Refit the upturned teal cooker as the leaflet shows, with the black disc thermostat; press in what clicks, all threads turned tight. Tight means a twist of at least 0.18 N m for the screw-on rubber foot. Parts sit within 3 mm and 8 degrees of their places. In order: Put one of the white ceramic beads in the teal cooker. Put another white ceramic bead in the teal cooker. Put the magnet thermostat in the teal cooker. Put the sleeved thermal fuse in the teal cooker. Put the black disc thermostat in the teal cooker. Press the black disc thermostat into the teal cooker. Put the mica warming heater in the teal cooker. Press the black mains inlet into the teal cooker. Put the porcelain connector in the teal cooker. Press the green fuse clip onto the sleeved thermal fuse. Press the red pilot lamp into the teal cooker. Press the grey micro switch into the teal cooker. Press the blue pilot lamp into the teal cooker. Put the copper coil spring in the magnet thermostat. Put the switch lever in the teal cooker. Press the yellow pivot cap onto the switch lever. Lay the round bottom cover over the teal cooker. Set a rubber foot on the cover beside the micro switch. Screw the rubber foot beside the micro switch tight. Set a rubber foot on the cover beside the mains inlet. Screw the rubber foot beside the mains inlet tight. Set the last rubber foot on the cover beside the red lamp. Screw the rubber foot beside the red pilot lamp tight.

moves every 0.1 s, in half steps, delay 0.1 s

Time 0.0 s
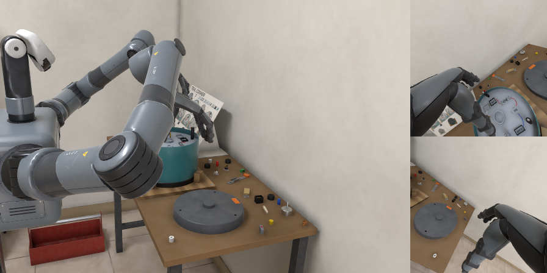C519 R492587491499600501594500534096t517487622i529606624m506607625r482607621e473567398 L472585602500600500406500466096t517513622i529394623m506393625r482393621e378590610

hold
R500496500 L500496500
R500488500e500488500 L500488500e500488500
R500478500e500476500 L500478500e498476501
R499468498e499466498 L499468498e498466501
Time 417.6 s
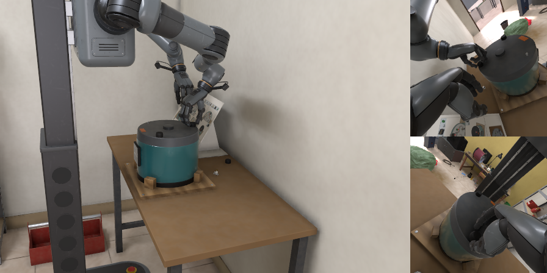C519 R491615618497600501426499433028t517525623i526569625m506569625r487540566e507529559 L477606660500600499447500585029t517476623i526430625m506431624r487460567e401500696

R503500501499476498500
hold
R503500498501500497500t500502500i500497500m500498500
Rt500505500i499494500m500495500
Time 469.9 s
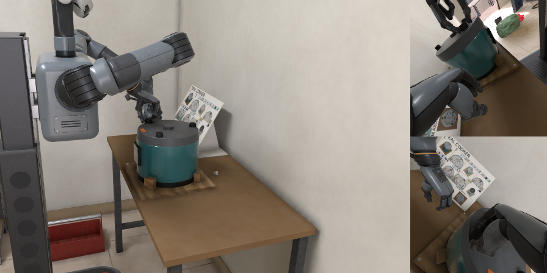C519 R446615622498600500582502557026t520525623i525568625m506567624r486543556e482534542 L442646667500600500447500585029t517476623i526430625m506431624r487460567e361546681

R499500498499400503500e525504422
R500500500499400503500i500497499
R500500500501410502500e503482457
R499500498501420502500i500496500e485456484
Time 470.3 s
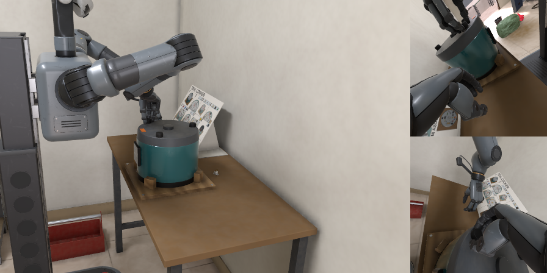C519 R446615622498600499520501598026t520525623i526569624m506567624r486543556e487534525 L442646668500600500447500585029t517476623i526430625m506431624r487460567e361546681

R499500498501428502500e467432507
R501498502501440502500e464440518
R502496503500450500500e493490512
R500498500500456500500i500497499e528554496
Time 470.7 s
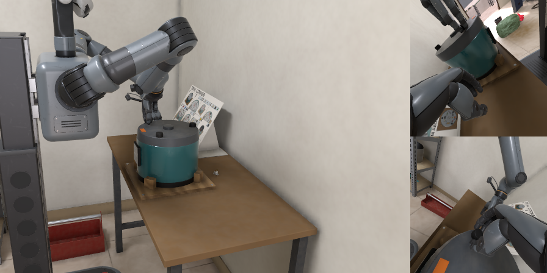C519 R445615622498600499462500592026t520525623i525567625m506568624r486543556e482524526 L442646668500600500447500585029t517476623i526430625m506431624r487460567e361546681

R501502497500454500500e543592489
R502502499500442500500i500500499e543620496
R500500500498422501500e529624519
R500500500498406501500
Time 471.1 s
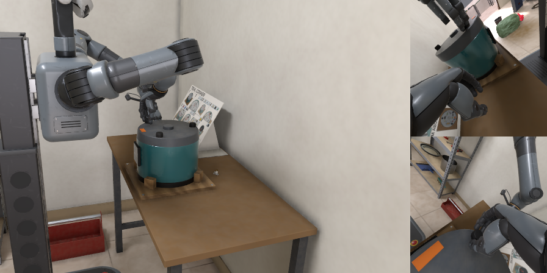C519 R446615622499600500434499575025t520525623i525566624m506567624r486543556e489541524 L442646667500600500447500585029t517476623i526430625m506431624r487460567e361546681

R498500501500400500500i500500501
R498500501500398500500e475540583
R500500500500400500500i500501501
R501500502501420497500t499500500i500501500
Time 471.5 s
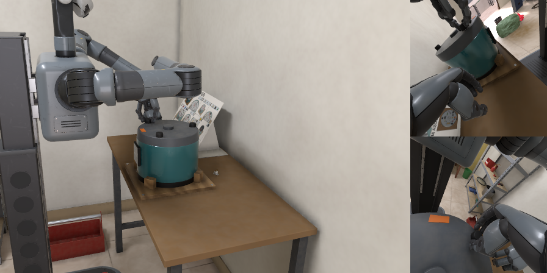C519 R446614622498600500400498502025t520525623i525567625m506567624r486543556e486559542 L442646667500600500447500585029t517476623i526430625m506431624r487460567e361546681

R500500500501458497500
R500500500t499501500
hold
R500502500499500498500t497500500i500496500m500495500r500497511
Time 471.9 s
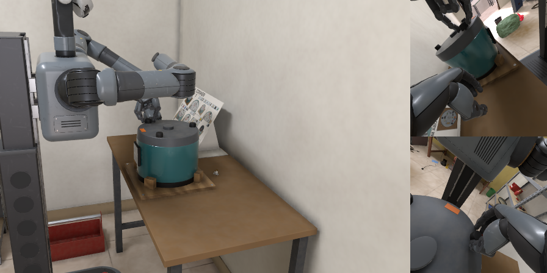C519 R446614622498600500403498474026t519525623i525568624m506567624r486543556e484560546 L442646668500600500447500585029t517476623i526430625m506431624r487460567e361546681

Rt498499500
Ri500496500m500495500
Rt500503500i500499500m500499500r500500502
Rt500510498i500497499m500497498r500500498
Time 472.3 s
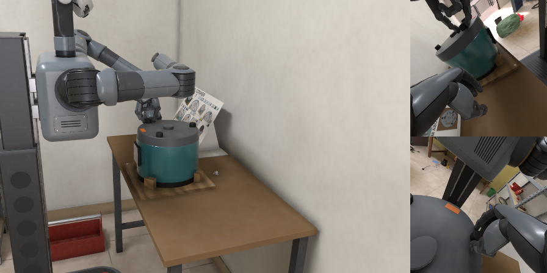C519 R446615622498600500403498474024t517524624i525564625m506563625r487540567e484560547 L442646668500600500447500585029t517476623i526430625m506431624r487460567e361546681

Rt501513497i500496498m500496497r500500497
Rt501514497i500495499m500495498r500500497
Ri500494498r500500497
R499498498500520500500t501513497i499493498m500493498r500500497e509490485
